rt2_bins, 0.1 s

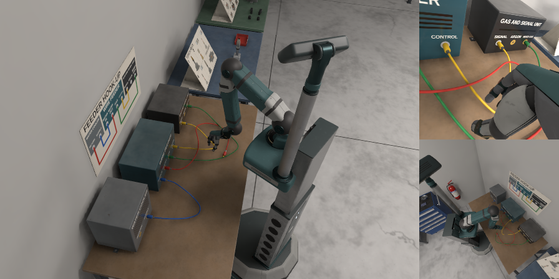R 420 61 959, 2 34 -94, 92 -38 -11, 21, tips 15 22 125, 15 72 125, 6 44 74. Base. Camera -339 1058 2438, 41 -52 -75, -76 -64 4

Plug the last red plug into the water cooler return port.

0 123 116 125 112 126 143 198 128 128 128 128 128 128 128 128 128 128 128 128
